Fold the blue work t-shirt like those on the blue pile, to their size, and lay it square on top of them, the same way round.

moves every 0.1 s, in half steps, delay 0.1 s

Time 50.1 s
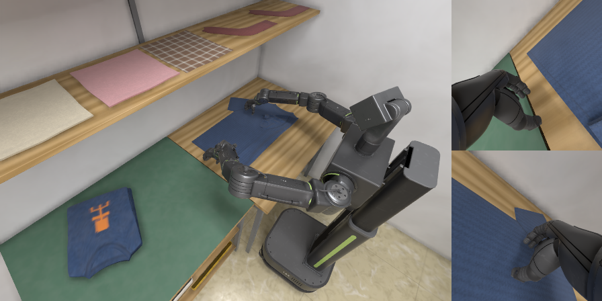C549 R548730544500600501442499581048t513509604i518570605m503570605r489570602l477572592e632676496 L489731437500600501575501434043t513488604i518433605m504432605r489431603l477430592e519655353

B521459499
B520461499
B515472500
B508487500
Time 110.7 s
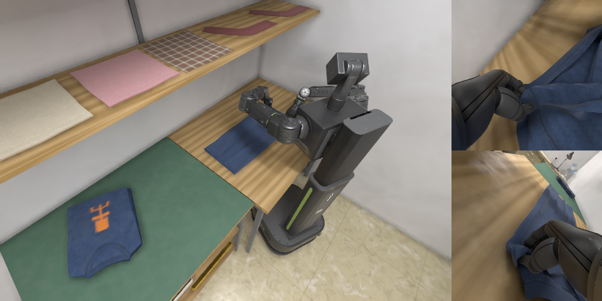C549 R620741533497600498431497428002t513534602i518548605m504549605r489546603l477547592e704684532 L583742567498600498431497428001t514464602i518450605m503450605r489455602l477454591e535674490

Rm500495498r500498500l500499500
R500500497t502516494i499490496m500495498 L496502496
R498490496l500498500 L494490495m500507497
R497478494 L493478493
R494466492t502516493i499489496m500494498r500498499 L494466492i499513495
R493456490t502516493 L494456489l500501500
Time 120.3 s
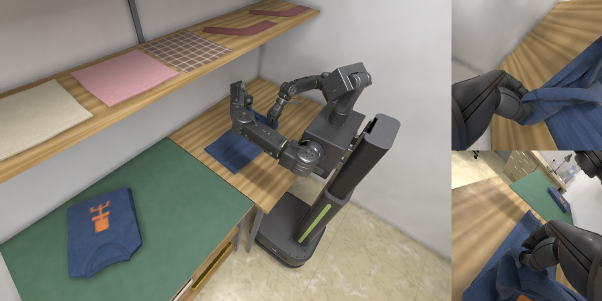C549 R576707486501600499431500428000t513535603i518548605m503548605r489543602l476543592e656669538 L540706521499600500431499428001t513465602i517451605m503451605r489456603l476455591e523660432

R448492444 L448494444
R445492441 L445494441
R444494440 L442494439e464494448
R442494436e406498490 L439496436
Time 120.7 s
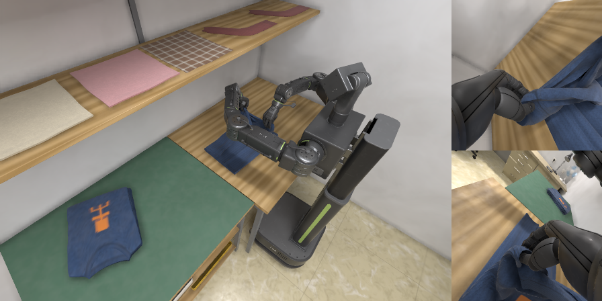C549 R568706479501600499431500428000t513535603i518548605m503548605r489543602l476543592e643670538 L532706513499600500431499428001t513465602i517451605m503451605r489456603l476455591e517660424

R441498435 L438498435
R441500435 L438500435
R441502435 L441502435
R441504437 L444506437
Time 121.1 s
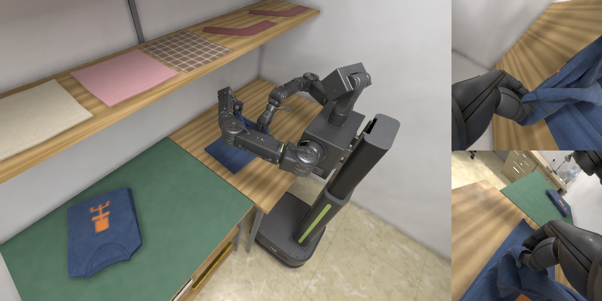C549 R559706469501600500431500428000t513535603i518548605m503548605r489543602l476543592e628670536 L522705504499600500431499428001t513465602i517451605m503451605r489456603l476455591e511659415

R444508440 L444508440
R447510443 L447512443
R450514445 L450514445
R453516448500500503500 L453516448
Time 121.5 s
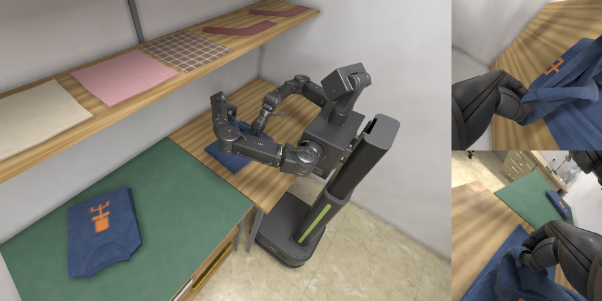C549 R550707459501600500431501428000t513535603i518548605m503548605r489543602l476543592e615671531 L513707494499600500431500428001t513465602i517451605m503451605r489456603l476455591e507661406

R457518452 L457518452500500500500
R461520456 L459520456e492510468
R466522460 L463520461e493508472
R469522463r501499500 L467520465
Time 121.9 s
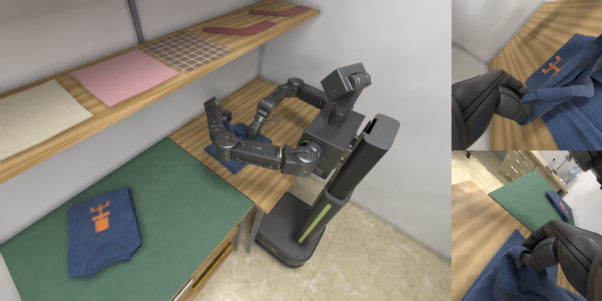C549 R542709452501600500431500428000t513535603i518548605m503548605r489543602l476543592e606672525 L506710486499600500431500428001t513465602i517451605m503451605r489456603l476455591e505663399

R472522469 L472522469499500499500
R476522473 L476522473
R481520477 L479520475
R484518482 L484518479
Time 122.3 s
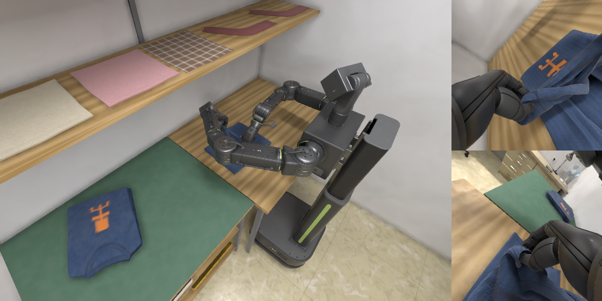C549 R537713446501600500431500428000t513535603i518548605m503548605r490542603l476543592e600674521 L501713481500600500431500428001t513465602i517451605m503451605r489456603l476455591e505665396

R491512486e485502486
L495506493
hold
hold
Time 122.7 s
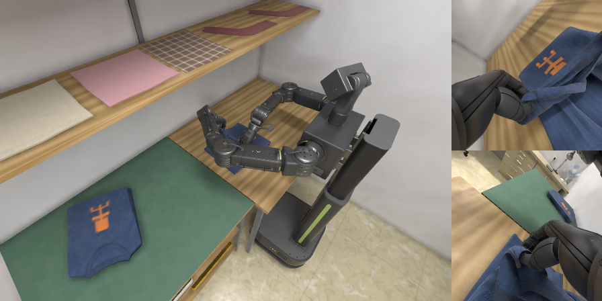C549 R535716444500600500431500428000t513535603i518548605m503548605r490542603l476543592e598675519 L499716479500600500431500428001t513465602i517451605m503451605r489456603l476455591e504666394

hold
R497502494 L498502496
R491506489 L493506490
R487512485 L489512485
R484516482 L485516481
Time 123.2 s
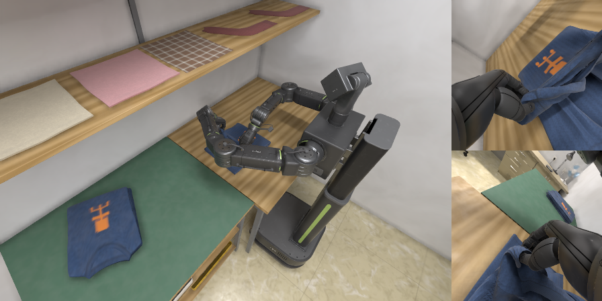C549 R535716443500600500431500428000t513535603i518548605m503548605r490542603l476543592e597675518 L498716478500600500431500428001t513465602i517451605m503451605r489456603l476455591e504666394

R482520481501500501500 L484520479
R482524478 L482522481
R482526478 L484524482
R484528479 L484528482501498501500
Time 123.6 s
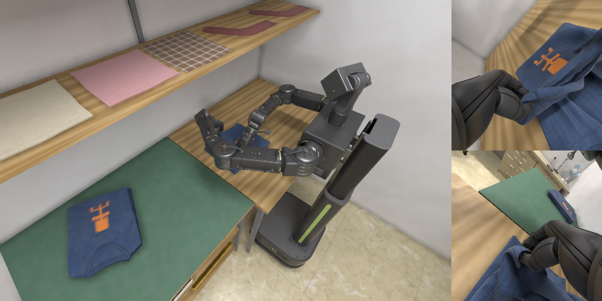C549 R531719440500600500431500428000t513535603i518548605m503548605r490542603l476543592e594677515 L495719475500600500431500428001t513465602i517451605m503451605r489456603l476455591e504668392

R484532482 L485530481
R487534482 L487532482
R489536485 L489534485
R490534488 L491536489
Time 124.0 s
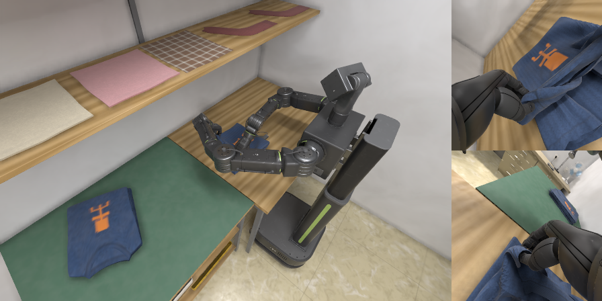C549 R529724437500600500431500428000t513535603i518548605m503548605r490542603l476543592e592680512 L492724472500600500431500427001t513465602i517451605m503451605r489456603l476455591e504671390

R493534490 L494534492e502512507
R494534492 L495534493
R497530494 L497530494
R500526494 L498526496
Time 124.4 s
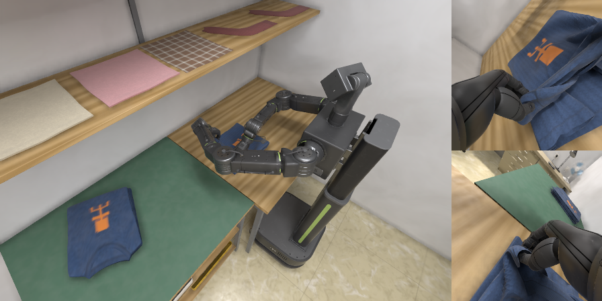C549 R527730436500600500431500428000t513535603i518548605m503548605r490542603l476543592e591683509 L491730471500600500431500427001t513465602i517451605m503451605r489456603l476455591e504673390

hold
R501510499 L501508499
hold
hold
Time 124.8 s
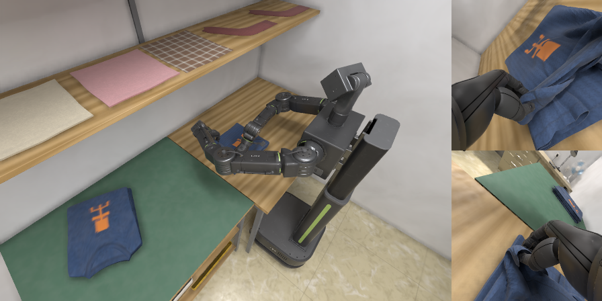C549 R526733435500600500431500428000t513535603i518548605m503548605r490542603l476543592e591685508 L490733470500600500431500427001t513465602i517451605m503451605r489456603l476455591e505674390

R503498500
hold
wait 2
R504502501496500504500 L503502500496500504500
R506508500493500507500 L504506501493500507500
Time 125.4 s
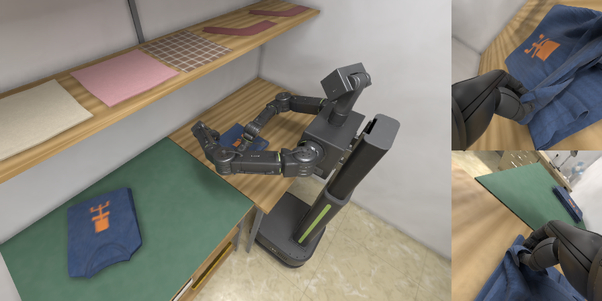C549 R526733435500600500431500428000t513535603i518548605m503548605r490542603l476543592e591685508 L490734470500600500431500427001t513465602i517451605m503451605r489456603l476455591e505675390

R507512501489500512500 L504510504489500512500
R507512501488500510500 L504512504488500513500
R507514504486500512500 L504512504486500512500
R507512501486500512500 L503510503486502512500t502485494
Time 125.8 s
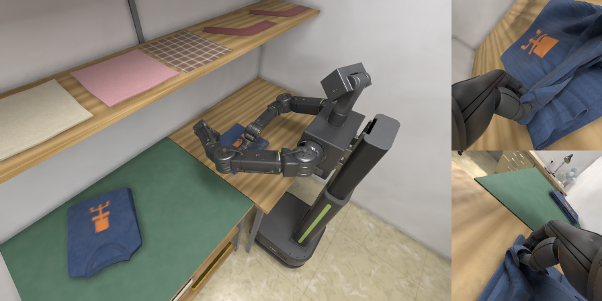C549 R527735435495600495431493428000t513535603i518548605m503548605r490542603l476543592e593688510 L490735470495600495431492428001t513465602i517451605m503451605r489456603l476455591e505674392

R504510498488500513500t501510495i499493497m501498498r499504500l499505500 L501506501488502510500t501493497i500506498m501502499r500496500l500495501
R498504496489500512500t500494500i499505500m500507500r499513501l499512501 L500504497489500512500t500507501i501495500m501494500r500490500l499488501
R495500493491500510500t499483501i499512500m500513500r500515500l500518500e509510502 L498500496489500512500t499517502i501488500m500488500r500487500l500485501
R494498492491500510500t500481502i500514500m500513500r501517499 L497498494491500510500t499518502i500487500m500488500r500486499l501487500
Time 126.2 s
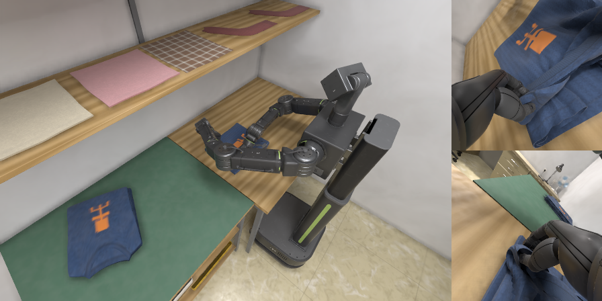C549 R526737435488599488432484429005t513533603i518550605m503551605r489550603l475550593e597692511 L490737470489599488432484429006t514468603i517449605m504448605r489450603l476448592e505673394

R494498492489500509500t500482501i500510500r501510499 L497496494491500510500t499515501i500488500l501491499
R495498493488500510500t501488500i500504500m500503500r500505499l501505499 L498498493491500510500t499506500i500492500m500497500
R495498493489500512500t501492500 L497498494489500512500t500501500i500495500
R494496492491500510500 L497498494491500510500
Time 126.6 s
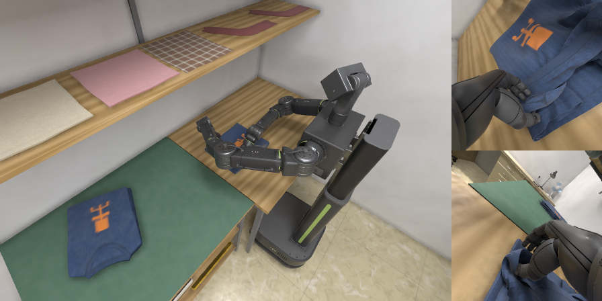C549 R525736433484597483433476430035t512514604i518562605m503562605r490562602l477562592e598694511 L489736469484597483433476430034t513484604i518436605m503438605r489439602l477437592e505671395

R494498489492500509500 L494498492492500509500i500499500
R492498488t500499500 L494498489495500506500
R491500486496500504500t500501500 L491500486496500504500t500496500i500501500r500503500l500504500
R491500486496500504500t500503500 L489500485t500491499i500504500m500502500
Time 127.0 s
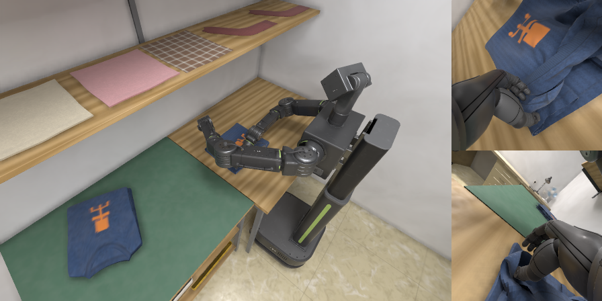C549 R524736431480596479434470431038t512511604i518562605m503562605r490562602l477564591e599696511 L488736468479596479434470431034t513483604i518434605m503438605r489439602l477436592e505670396

R491500486t501504501 L489500485497500503500t501487497i500507499m500503499
R491502486497500503500t501504501 L489500485497500503500t501490498r500502500l500502500
R491502486497500503500t501504500 L489500485496500504500t500496499i500504500m500503500r500503500l500502500
R491500486497500503500t501504500 L489500485t500502501i500500501l500502500e499494501
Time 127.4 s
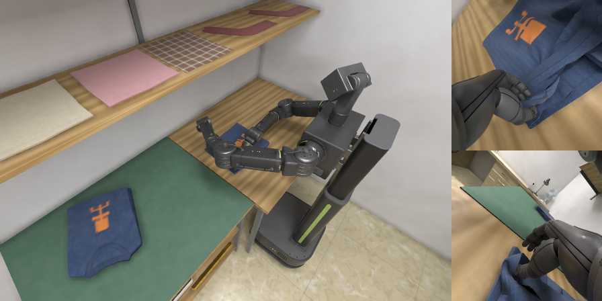C549 R522736429478595477435468431035t513515605i518562605m503562605r490562602l477564591e598697509 L486737465478595477434469431018t514471602i518441604m503441604r489442602l477441592e505670395

R491500486497500503500 L489500485497500503500l500502500
R490500488497500503500t500502500 L491500486497500503500t500503501r500502500l500502500
R490500488t499500500 L490500488m500501500l500502500
R491500486 L490500488t499508501m500497500r500495501l500495500
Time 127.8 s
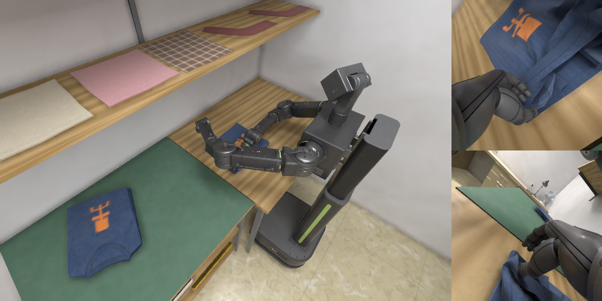C549 R520737427477594476435466432031t513518605i518562605m503562605r490562602l477564591e597698507 L484737463477594476435467432020t513474603i518440605m503443605r489445602l476443592e504669394

R492500488 L489502485t499509501i500498500m500496500r500493500l500493500
R492502488t500499500 L489502485
R492502488 L491502486m500497500
R491500486 L491500486
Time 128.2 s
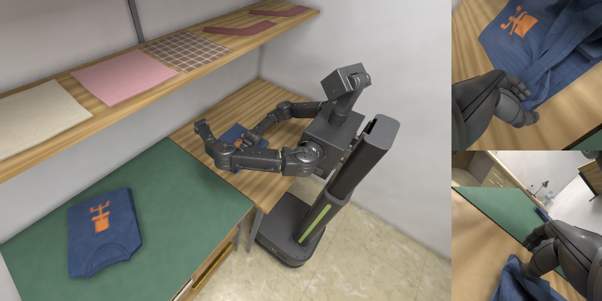C549 R518737425477594475435466432032t512517605i518562605m503562605r490562602l477564591e595698505 L482737461476594476435466432031t512482604i518438605m503439605r489439602l476437592e504669393

R491500489 L491500486m500499501
R491500489 L491500486
R492500488 L490500488
R492500488 L490500488
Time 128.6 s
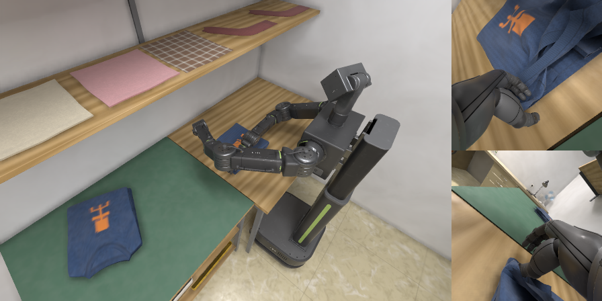C549 R516737423477594475435466432033t512517605i518562605m503562605r490562602l477564591e593698503 L480737459476594476435466432033t512483604i518438605m503437606r489438602l476436592e504669391

Lm500501500
R498500496 L497500494
hold
Rt501501499
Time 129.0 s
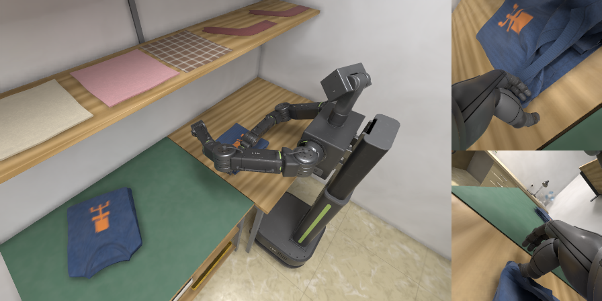C549 R515738422477594475435466432033t512516605i518562605m503562605r490562602l477564591e592698502 L479738458476594476435466432032t512483604i518438605m503438606r489438602l476436592e504669391

hold
Lm500501499
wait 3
R503496500t500501501 L503496500
R503484500 L504484501
R504468504 L506468503m500500501
R509454508501500499500 L510454507501500499500
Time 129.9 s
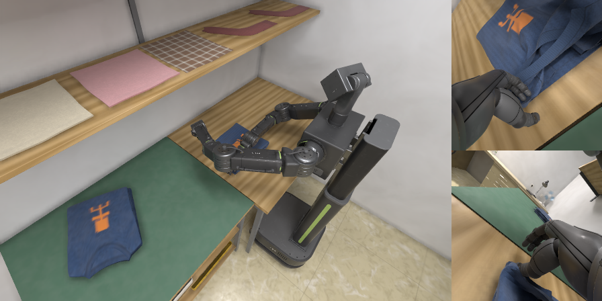C549 R515737422477594475435466432032t513518605i518562605m503562605r490562602l477564591e592698502 L479737458476594476435466432032t512483604i518438605m503439605r489438602l476436592e504669391

R513446515t500499500 L516446509
R518446525503502497500 L523446516503500497500e499476504
R521448533 L528448523503500497500e500472508
R529456540503500497500e517464540 L534454528503500497500
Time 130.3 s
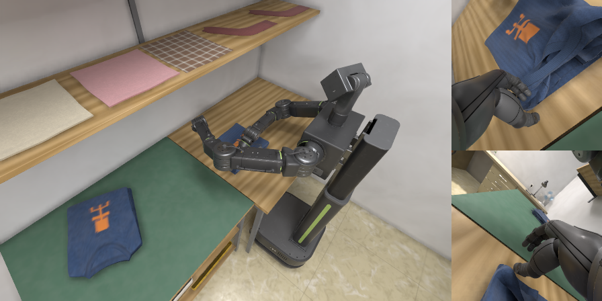C549 R517729425477594476435467432032t513517605i518562605m503562605r490562602l477564591e592695505 L481729459477595477435467432032t512483604i518438605m503439606r489438602l476436592e504666390

R532462548503500497500 L538462532501500496500
R535472551504500496500 L541472535504500496500
R536480552504500496500 L543480536
R533490550 L541488535504500496500
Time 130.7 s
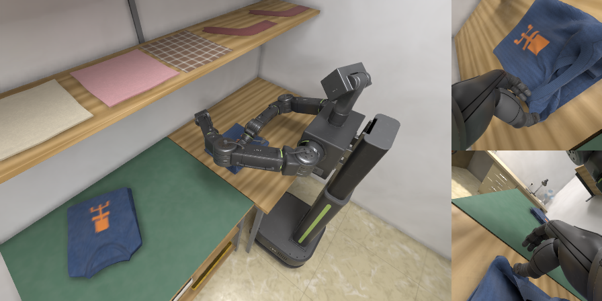C549 R521723432479595478434470432032t513517605i518562605m503562605r490562602l477564591e596690511 L486724465479595478434470431032t512483604i518438605m503439606r489438602l476436592e504662392

R530494544503500497500 L538494530
R524500536503500497500 L532498524503500497500
R521502527503500497500 L523502519503500497500
R513504518503500497500 L518504513503500497500
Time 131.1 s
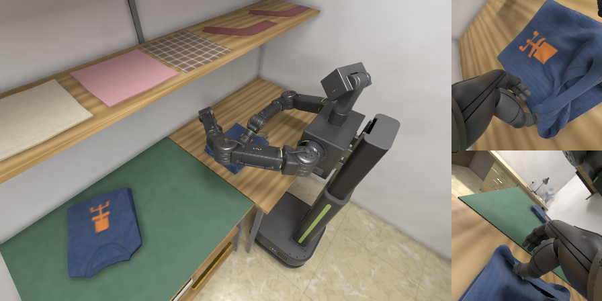C549 R525722439480596480433471431032t513517605i518562605m503562605r490562602l477564591e601688517 L491723469481596479434472431032t512483604i518438605m503439606r489438602l476436592e504662394

R509506511503500497500 L512504508503500497500
R506504505
hold
hold
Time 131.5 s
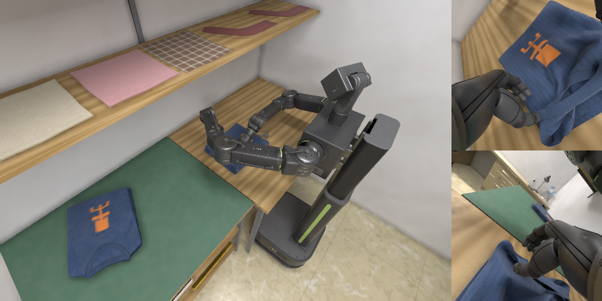C549 R526723441481596481433473431032t513517605i518562605m503562605r490562602l477564591e602687518 L493723471482596481433474430032t512483604i518438605m503439606r489438602l476436592e504663395

hold
R492500503t500498500i500502500m500502500r500502500l500502500 L496502499499500501500t500503500i500498500m500497500r500497500l500497500
R482500505497500503500t500492500i500508500m500508500r500508500l501505500 L490506499497500503500t500508500i500492500m500491500r500492500l500492500
R473502508t500487500i500513500m500513500r500513500l501510500 L486508498496500504500t500514500i500487500m500486500r500487500l501489500
R469502510496498504500t500486500i500513500m500514500r500513500l500511499 L483510498496500504500t501514500i500487500m500487500r500487500l501490499
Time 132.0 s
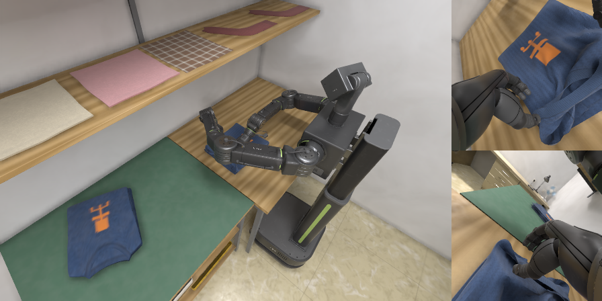C549 R525724442481596480433473431041t513513605i518566606m503566605r489567602l477567592e602687518 L492724471481596480433473431041t512487605i518433605m503433606r489433602l476431592e505663396

R469502510496498504500r500509500 L481508497497500506500
R471504508496500504500 L484510496497500506500l500496499
R479512508496500504500 L489514498497500506500
R487520505 L494520497496500504500
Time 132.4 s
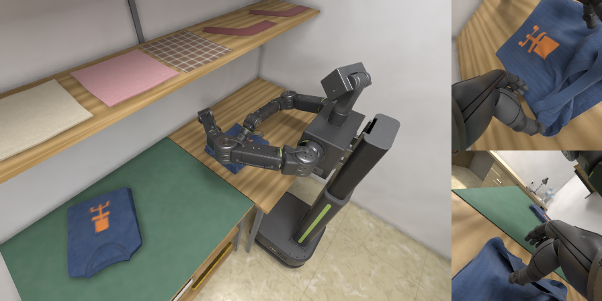C549 R520724443480595478434470431064t513501605i518577606m503578605r489578602l477577591e600688517 L489726470479595478434470431063t513499605i518423605m503423606r489422602l477422591e505664397

R493526505499500504500 L499524499
R497530503499500504500 L501526499497500503500
R497532503496500504500 L501526499497500503500
R499532501 L500526497497500503500
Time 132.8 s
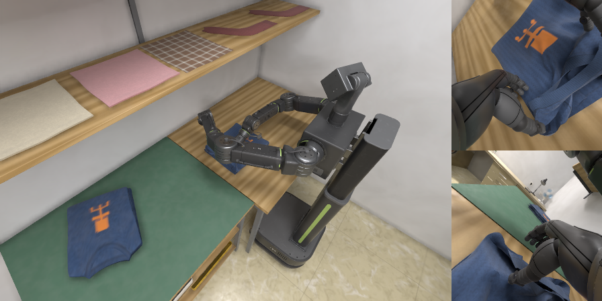C549 R518728444478595477435468431064t513501605i518577606m503578605r489578602l477577591e600690516 L488730470478595477434468432064t513499604i518423605m503423606r489422602l477421590e505665398

R496532496497500503500 L498526493497500503500
R491530489 L495526487
R489522482e484506482 L491518481
R486512477 L488510475
